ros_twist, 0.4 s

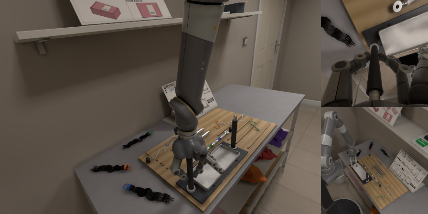R 493 124 99, 0 0 -100, -68 -73 0, 15, tips 0 -20 175, 30 112 167, 0 18 177, -30 109 169. Base. Camera 314 541 588, 49 -76 -42, -86 -49 -12

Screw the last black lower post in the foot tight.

twist: {linear: {x: 0.000, y: 0.000, z: 0.000}, angular: {x: -0.02, y: -0.02, z: -0.98}}
gripper: {position: 0.001}
thumb: {thumb_x: 0.000, thumb_y: 0.000, thumb_z: 0.000}
index: {index_x: 0.000, index_y: -0.025, index_z: 0.015}
middle: {middle_x: 0.000, middle_y: 0.000, middle_z: 0.000}
ring: {ring_x: 0.000, ring_y: -0.022, ring_z: 0.013}
cmd_vel: {linear: {x: 0.000, y: 0.000}, angular: {z: 0.000}}
